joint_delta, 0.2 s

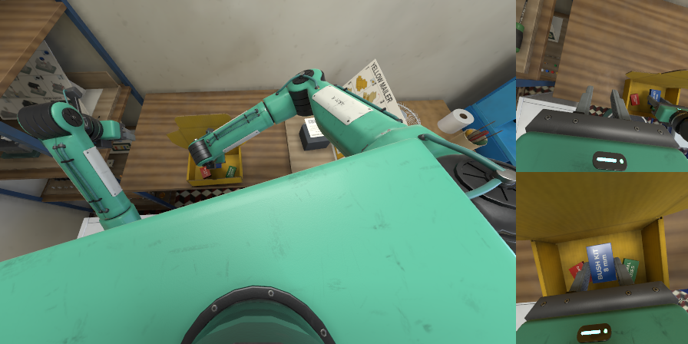R joints 69 6 -111 92 47 -76 113, 509 56 77, 33 -7 -94, -22 -98 0, 45. L joints 21 12 4 119 19 -115 -7, 568 307 285, 41 -9 -91, -21 -98 0, 34. Torso joints 804. Base. Head -18 66. Camera 112 -16 770, 38 -12 -92, -31 -95 0

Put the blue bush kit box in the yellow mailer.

R483494482461485535495498 L500500501500500500500500 B500500500
